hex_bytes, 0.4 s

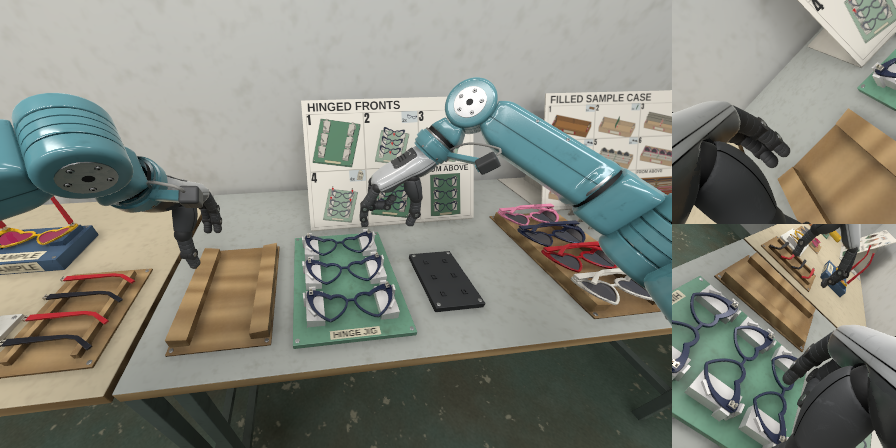R 97 286 396, 0 100 1, -100 0 -3, 47, tips 15 4 124, 15 90 125, 7 43 74. L -218 279 327, 0 100 -1, 4 -1 -100, 71, tips 15 -4 124, 21 -90 126, 4 -90 126. Base. Camera 392, 0 60 80, 100 0 0

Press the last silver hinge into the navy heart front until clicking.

9084857B980080080081F800800800800800800800800800800800800800800800433800800800800800800800800800800800800
